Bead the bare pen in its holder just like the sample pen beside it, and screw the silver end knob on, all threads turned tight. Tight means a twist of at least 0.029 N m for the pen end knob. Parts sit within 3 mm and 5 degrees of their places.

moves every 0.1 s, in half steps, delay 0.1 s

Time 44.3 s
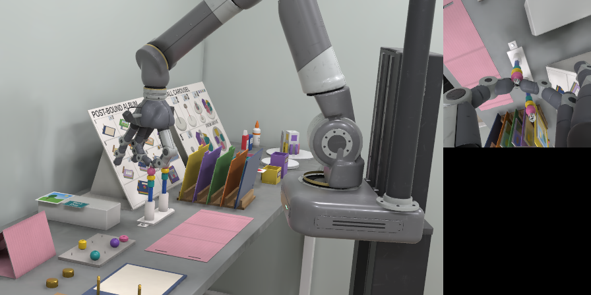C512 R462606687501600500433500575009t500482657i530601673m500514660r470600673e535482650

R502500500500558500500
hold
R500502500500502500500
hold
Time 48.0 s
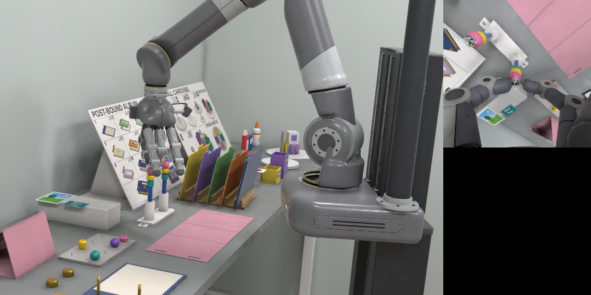C512 R462604686500600500541500409017t500479658i530625657m500519660r470625657e540481658

Rt500505500m500495500
Rt500504500m500495500
Rt500500499i500498502m500498499r500498501
Ri500496504m500498498r500497503
R500502500500512500500i500495505r500495504
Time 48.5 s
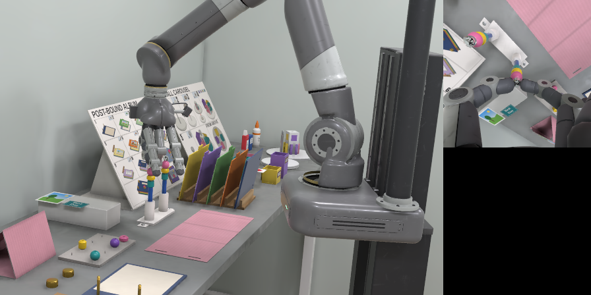C512 R462604686500600500540500409008t500483659i530624657m500515661r470624658e540481658

R500500500500550500500t500502499i500494505m500497499r500494505
R500500500500584500500i500497502r500497502
R498500500500596500500
R498500500500598500500i500498501
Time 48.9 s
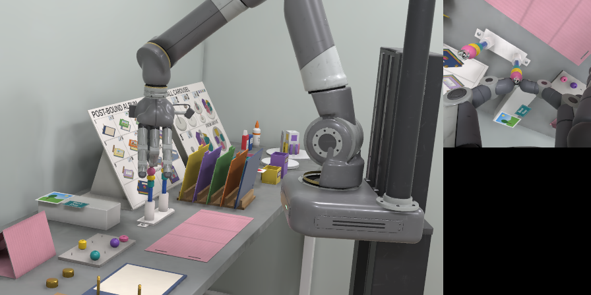C512 R462604686500600500506500400008t500483658i530618663m500514660r470614666e540481657

R498500500500598500500
R500500500500598500500
R500500500500598500500
R500500500500598500500
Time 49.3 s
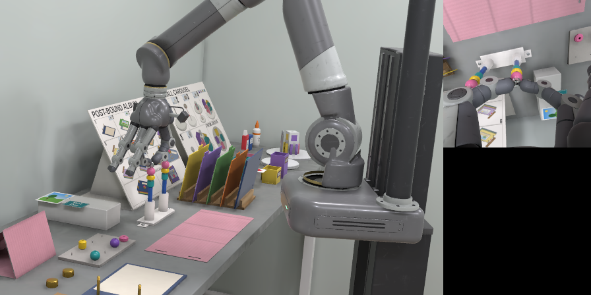C512 R462604686500600500436500423008t500483658i530616663m500514661r470614666e539481655

R500500502500598500500
R500500502500598500500
R500500500500598500500
R500500500500598500500
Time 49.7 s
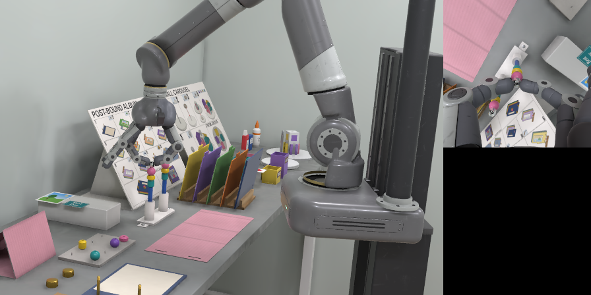C512 R462604686500600500401500488008t500483658i530616663m500514661r470614666e538481653

R500502500500598500500
R500502502500600500500
R500500502500602500500e492502484
R500500500500600500500
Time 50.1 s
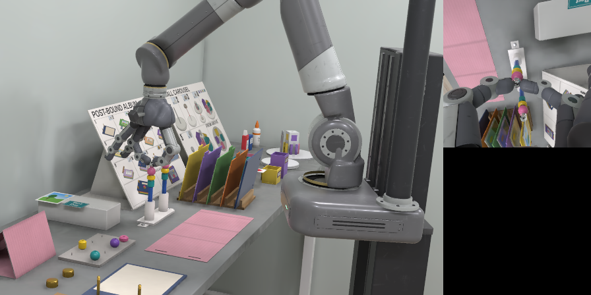C512 R462604687500600500420500560008t500483658i530616663m500514661r470614666e537481651

R500502500500600500500
R502502501500600500500
R502500500500602500500
R501500498500602500500
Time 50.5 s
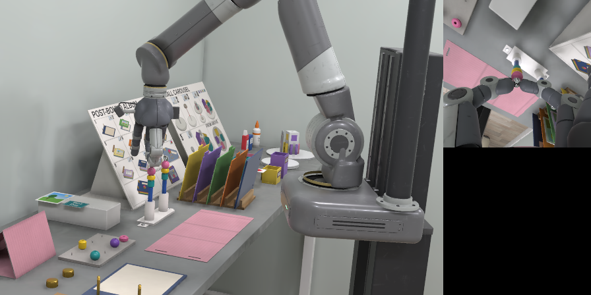C512 R462604687500600500486500599008t500483658i530616663m500514661r470614666e535482648

R500500500500602500500
R500500500500602500500
R500502500500602500500
R501502498502604500500
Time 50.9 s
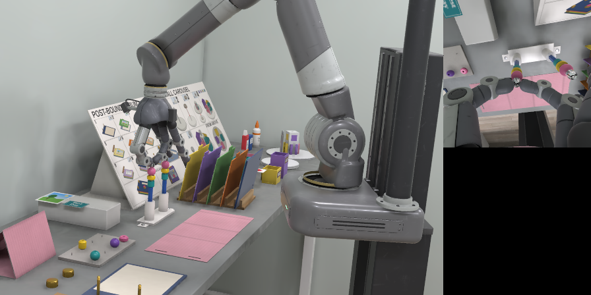C512 R462604687500600499560500580008t500483658i530616663m500514661r470614666e534482644

R502500500502604500500
R500500498500602500500
R500502498500602500500
R500502500500602500500
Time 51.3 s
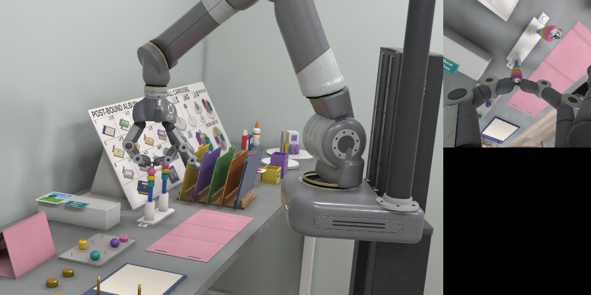C512 R462604686500600500599500513008t500483658i530616663m500514661r470614666e532483640

R500500500500578500500
R500500500500536500500
R500502500500508500500
hold
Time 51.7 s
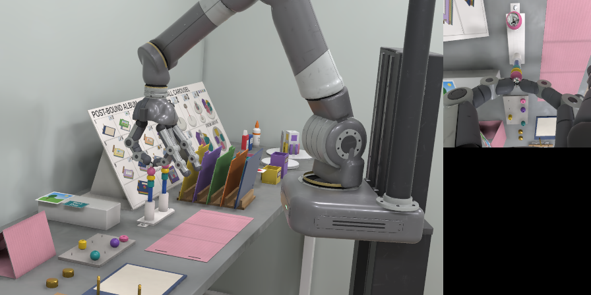C512 R462604686500600500591500458008t500483658i530616663m500514661r470614666e530484636

hold
R500500500500496500500t500501500m500499499r500503498
R500500500500490500500t500500501m500499500r500501500
R500500500500476500500t500498500m500502500
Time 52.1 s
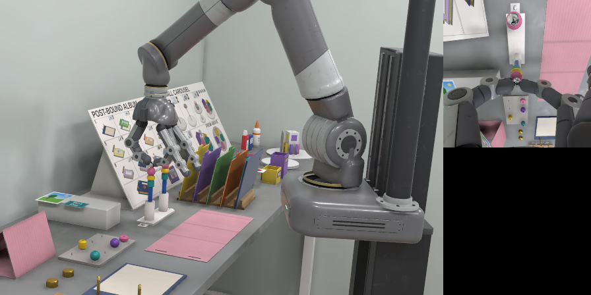C512 R462604686500600500592500460008t500483658i530616663m500514661r470614666e530484636

R500502500500456500500t500497500m500503500
R500502502500428500500t500496500m500504500r500498502
R500500502500406500500r500497503
R500498500500398500500i500501500m500503500r500499501
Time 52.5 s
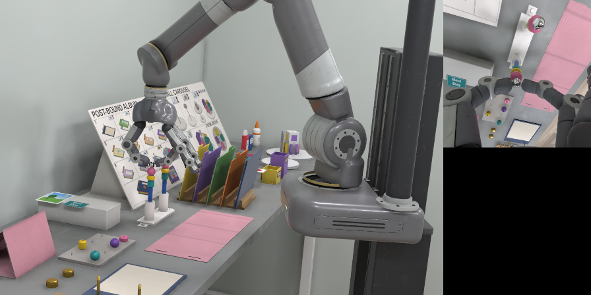C512 R462605686500600500600500502015t500480658i530616663m500518661r470614666e531483639

R500498500500398500500i500504497m500501500r500506495
R498500500500398500500i500506495
R499500502500398500500i500506495r500510492
R500500502500398500500r500509492
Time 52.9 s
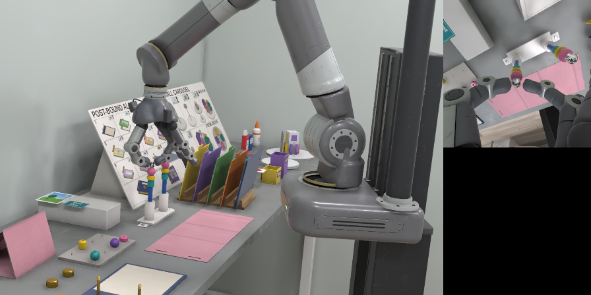C512 R462605687500600500569500573017t500479658i530621660m500519661r470615665e533482643

R500500500500400500500m500500499r500509493
R500500500498400500500i500501499r500505496
R498500500498398500500r500504496
R498498500500398500500
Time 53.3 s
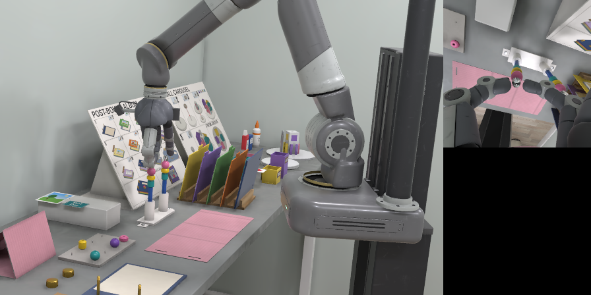C512 R462605687500600500497500600017t500478658i530624657m500519660r470623658e535482647

R500498500500400500500
R500500500500400500500
R500500500500398500500
R500500498500398500500
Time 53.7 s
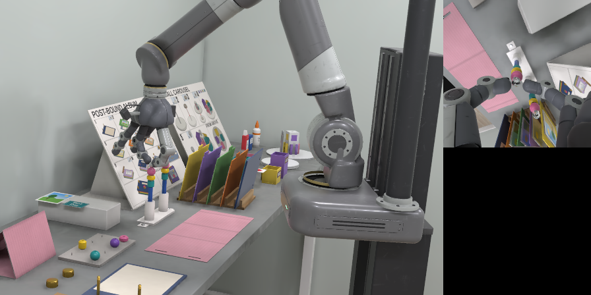C512 R462605687500600500428500569017t500478658i530625657m500519660r470624657e536481650

R500500498500400500500
R500500500500400500500
R500500500500398500500
R500500500500398500500
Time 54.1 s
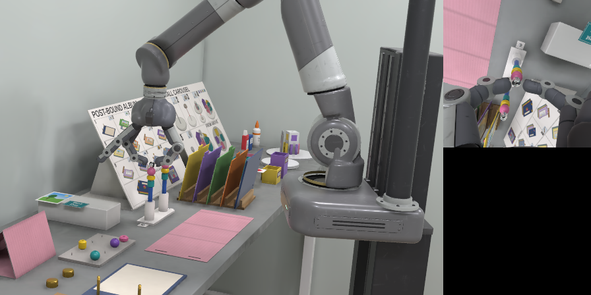C512 R462605686500600500400500497017t500478658i530625657m500519660r470625657e537481652

R500500498500400500500
R501500498500400500500
R502500500500400498500
R500500500500404498500
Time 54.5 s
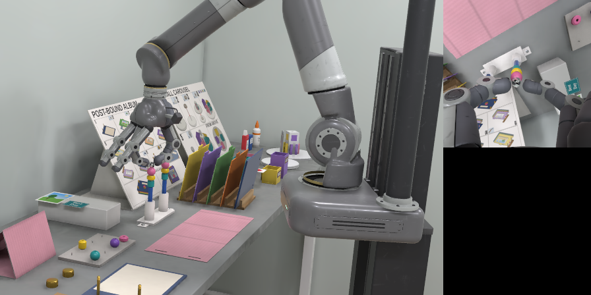C512 R462605686500600500431500428017t500478658i530625657m500519660r470625657e538481654

R500500500500404500500
R500500502500404500500
R502500501500404500500
R500500500500404500500
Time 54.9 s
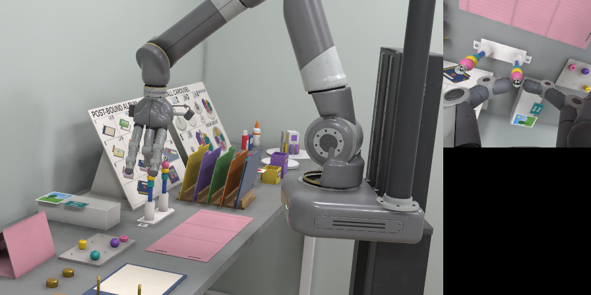C512 R462605686500600500498500400017t500478658i530625657m500519660r470625657e539481657

R500500500500426500500
R500500500500464500500
R500500500
hold
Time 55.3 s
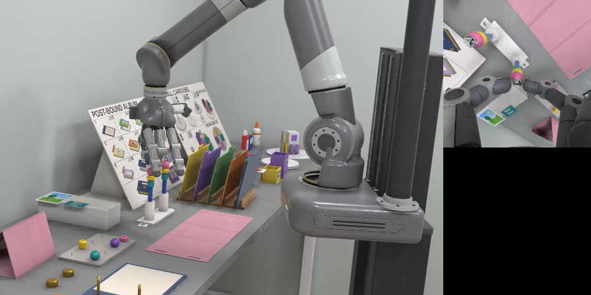C512 R462605686500600500541500409017t500478658i530625657m500519660r470625657e540481658

hold
Rt500505499m500495500
R501500498
hold
R500500498500508500500t500504500m500495500
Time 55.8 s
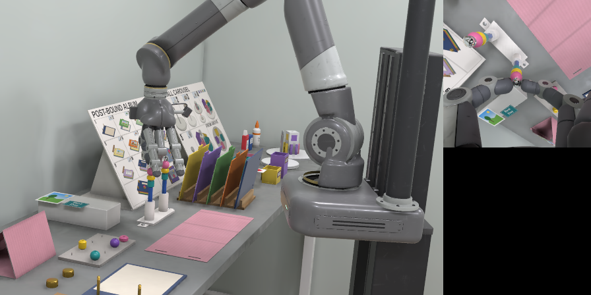C512 R462605686500600500541500409010t500482658i530625657m500515660r470625657e540481658

R500500500500542500500t500499500m500499500
R500500500500580500500t500499499i500496503m500499499r500496503
R500500500500596500500i500494505r500495505
R498500500500598500500t500502499i500494505m500498499r500495504
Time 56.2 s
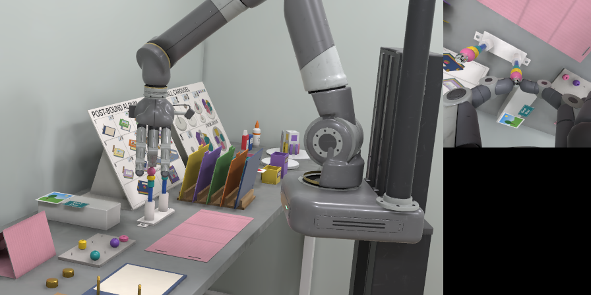C512 R462605686500600500501500400009t500482658i530622659m500514660r470622658e540481657

R498500500500598500500i500495504r500495504
R499500502500598500500
R500500502500598500500i500498502r500497502
R500500500500598500500
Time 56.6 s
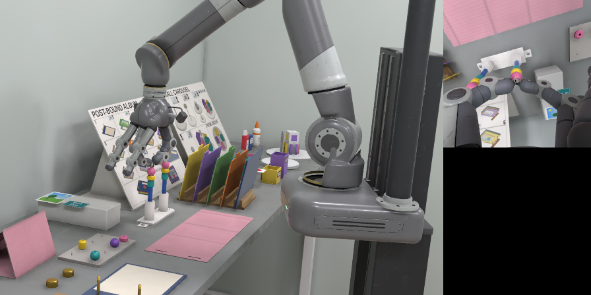C512 R462605686500600500432500427008t500482657i530617663m500514660r470617663e538481655

R500500500500598500500i500499501
R499500502500598500500
R499500502500598500500
R500500500500596500500
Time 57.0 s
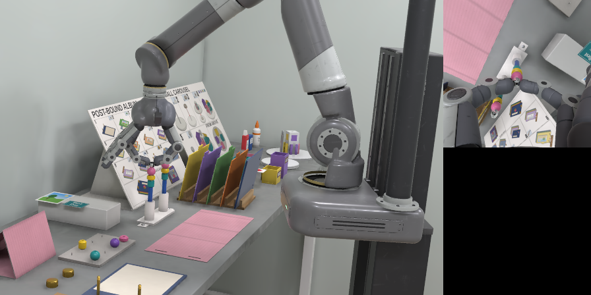C512 R462604686500600500400500494008t500483657i530616664m500514660r470615664e537481653

R502500500500598500500
R502502501500600500500
R500502502500600500500
R500500500500600500500
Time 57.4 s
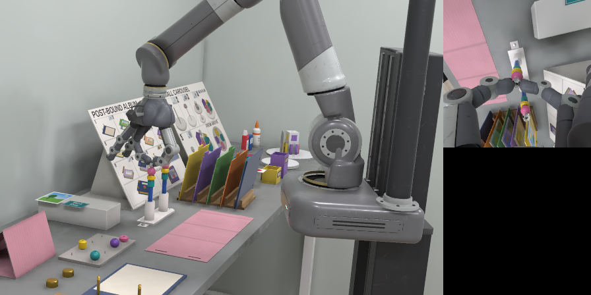C512 R462605687500600500424500565008t500483657i530616664m500514660r470615664e536481651

R500500500500600500500e493502481
R502502500500600500500
R502500500502602500500
R500500500502602500500
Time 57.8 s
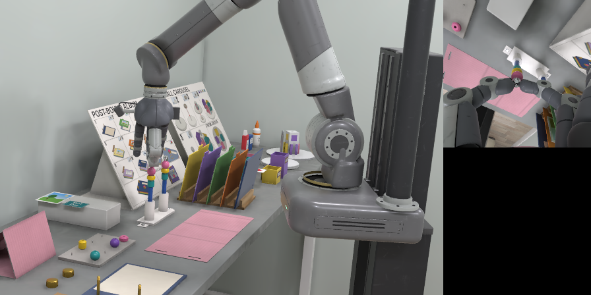C512 R462605687500600500491500600008t500483657i530616664m500514660r470615664e535482648

R500502500500602500500
R500500500500602500500
R502500500500604500500
R501502498500604500500
